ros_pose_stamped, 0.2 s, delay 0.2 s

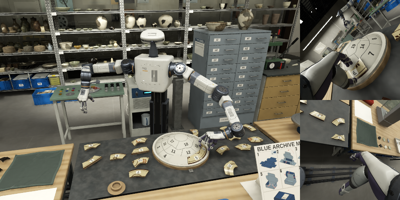R 448 -370 206, -34 0 -94, 94 0 -34, 96, tips 15 -12 123, 23 106 124, 6 106 125, -10 40 66, -21 39 60. L 481 476 61, 23 -40 -89, -7 90 -43, 46, tips 15 -16 124, 24 -77 125, 7 -77 125, -10 -41 59, -22 -41 53. Base. Camera 1601 515 849, -86 -31 -40, -33 94 -2
right_pose: {position: {x: 0.4480, y: -0.3702, z: 0.2061}, orientation: {x: -0.698, y: -0.695, z: 0.125, w: 0.122}}
right_gripper: {position: 0.0960}
right_thumb: {thumb_x: 0.0151, thumb_y: -0.0123, thumb_z: 0.1230}
right_index: {index_x: 0.0233, index_y: 0.1055, index_z: 0.1243}
right_middle: {middle_x: 0.0062, middle_y: 0.1063, middle_z: 0.1253}
right_ring: {ring_x: -0.0098, ring_y: 0.0402, ring_z: 0.0662}
right_little: {little_x: -0.0214, little_y: 0.0392, little_z: 0.0595}
left_pose: {position: {x: 0.4809, y: 0.4760, z: 0.0612}, orientation: {x: -0.059, y: 0.970, z: -0.213, w: 0.105}}
left_gripper: {position: 0.0457}
left_thumb: {thumb_x: 0.0148, thumb_y: -0.0164, thumb_z: 0.1242}
left_index: {index_x: 0.0239, index_y: -0.0772, index_z: 0.1252}
left_middle: {middle_x: 0.0065, middle_y: -0.0769, middle_z: 0.1254}
left_ring: {ring_x: -0.0098, ring_y: -0.0412, ring_z: 0.0589}
left_little: {little_x: -0.0218, little_y: -0.0406, little_z: 0.0529}
base: {forward: 0.0000, left: 0.0000, turn_left: 0.000}

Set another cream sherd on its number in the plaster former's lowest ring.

right_pose: {position: {x: 0.4479, y: -0.3702, z: 0.2062}, orientation: {x: -0.698, y: -0.695, z: 0.125, w: 0.122}}
right_thumb: {thumb_x: 0.0149, thumb_y: -0.0120, thumb_z: 0.1231}
right_index: {index_x: 0.0231, index_y: 0.1056, index_z: 0.1243}
right_ring: {ring_x: -0.0103, ring_y: 0.0407, ring_z: 0.0659}
right_little: {little_x: -0.0209, little_y: 0.0392, little_z: 0.0596}
left_pose: {position: {x: 0.4658, y: 0.5116, z: 0.0928}, orientation: {x: 0.028, y: 0.983, z: -0.167, w: 0.070}}
left_gripper: {position: 0.0454}
left_thumb: {thumb_x: 0.0147, thumb_y: -0.0169, thumb_z: 0.1242}
left_index: {index_x: 0.0239, index_y: -0.0773, index_z: 0.1252}
left_middle: {middle_x: 0.0065, middle_y: -0.0761, middle_z: 0.1254}
left_ring: {ring_x: -0.0098, ring_y: -0.0411, ring_z: 0.0624}
left_little: {little_x: -0.0207, little_y: -0.0389, little_z: 0.0594}
base: {forward: 0.0001, left: -0.0001, turn_left: 0.000}
